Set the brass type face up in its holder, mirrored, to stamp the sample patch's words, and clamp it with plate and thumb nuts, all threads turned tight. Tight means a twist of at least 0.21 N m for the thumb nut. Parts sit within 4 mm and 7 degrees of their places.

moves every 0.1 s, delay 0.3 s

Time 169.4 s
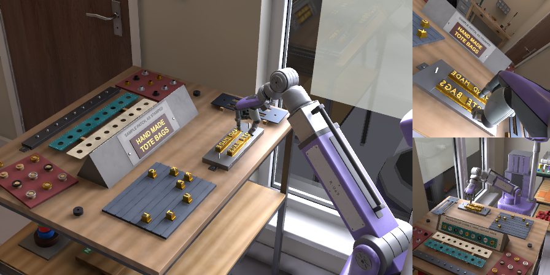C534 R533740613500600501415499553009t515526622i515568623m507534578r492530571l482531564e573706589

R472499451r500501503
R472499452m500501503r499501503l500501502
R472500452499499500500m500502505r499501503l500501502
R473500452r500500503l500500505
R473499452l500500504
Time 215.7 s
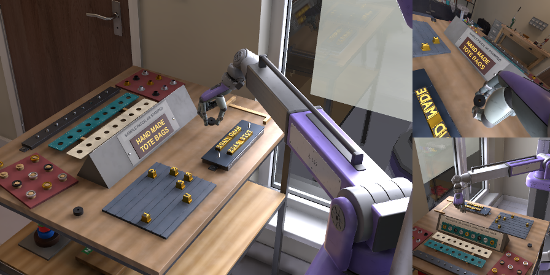C534 R510748635502598479401504511018t515529621i524564623m507562622r492529564l483531556e544697622

R501504499
R501501499
hold
hold
R500501499
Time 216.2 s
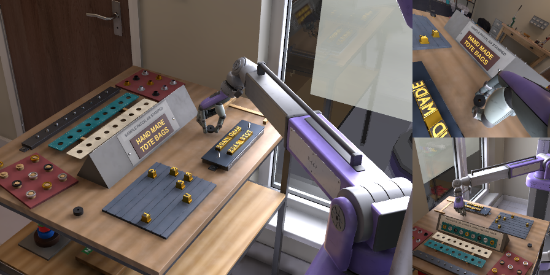C534 R509753635502598480401504511018t515529621i524564623m507562622r492529564l483531556e544702622

R500503499
R500503499
R500502500t502510497i499494499m499497499r500500499
Rt501503499i500498500m500499500l500500501
R501501499500501500500t499500500i500501500m500501500r499500500l500500499
Rt499500500r499500500l501500500
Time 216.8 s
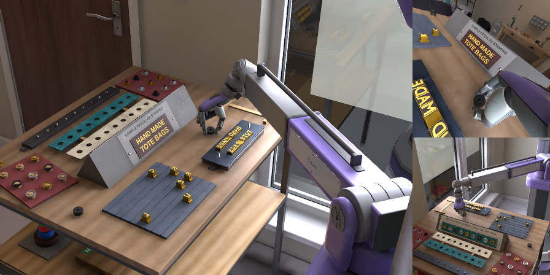C534 R509754635502598480401504511018t516529622i524564623m507562622r492529564l483531556e544703622

Rt499500500i500501500m500502501r500500499l501500500
Rt500499500i500501500m500502501r501500500
Rt500497500i500505500m500505501
Rt500494500i500508500m501512501r500500503l500500502
R500500500500499500500t500492500i500510500m500517501r499501506l499500509
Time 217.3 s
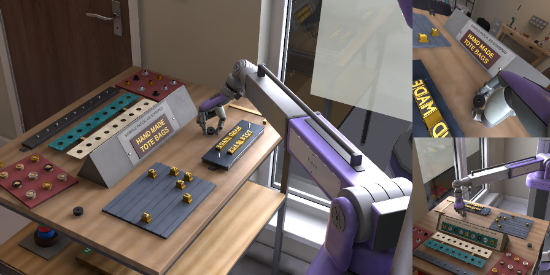C534 R509754635501598480401504512022t515527622i524565623m506562622r492529564l483531556e544703622

R500498500503499500500t500495500i500507499m500518501l499500507
R500497499507500500500i500503499m500515501l500501509
R500496498509501501500m500510501r500501503l500501505
R500496498510500501500m500498501r500501503l500502504
R501496498510500501500m500493500r500501503l500501502
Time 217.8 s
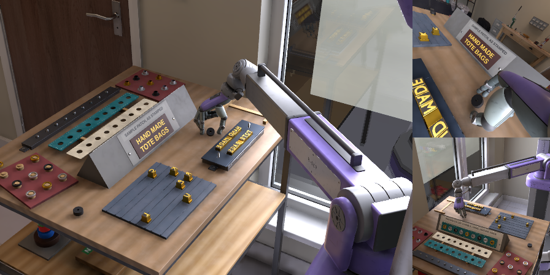C534 R509754635502599484401503511044t515519622i524576624m507581622r492530571l482531564e544702620

R501496498509500501500r499501503l500501502
Rm500496500
Rr500500502l500500502
hold
Rr500500501
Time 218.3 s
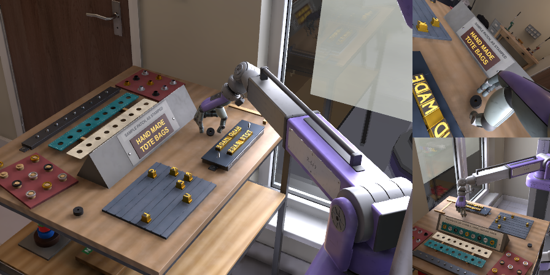C534 R509753635500600499401500512042t515519622i524576623m507576623r491532577l481532569e545701612

R500499499l501500502
R499497497l501500501
R497495495
R495494493
R493494493
R492495494
R491497496
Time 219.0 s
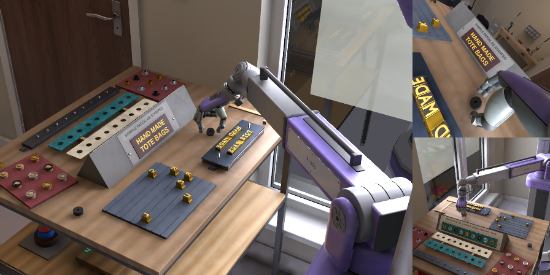C534 R508752634500600499401500512042t515519622i524576623m507576623r491532578l482532570e544699611

R490499497
R490499499
R494499502
R498499505
R500500506
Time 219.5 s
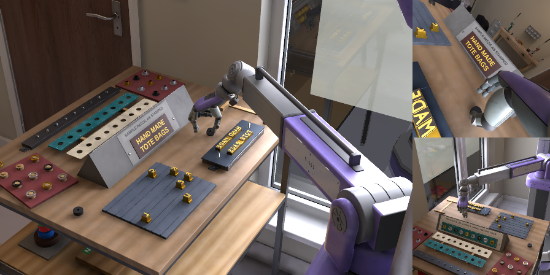C534 R504750632500600499401500512042t515519622i524576623m507576623r491532578l482532570e540699609

R500499506
R499499505
R500499505
R504498503
R509497501
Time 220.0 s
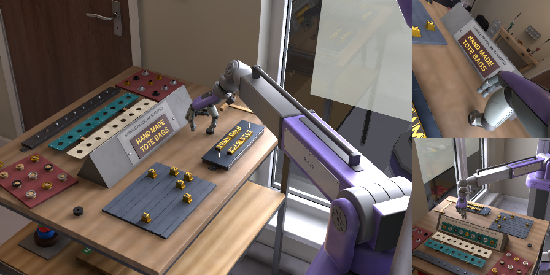C534 R502750635500600499401500512042t515519622i524576623m507576623r491532578l482532570e539699613

R513497499
R514498499
R512499498
R510500498
hold
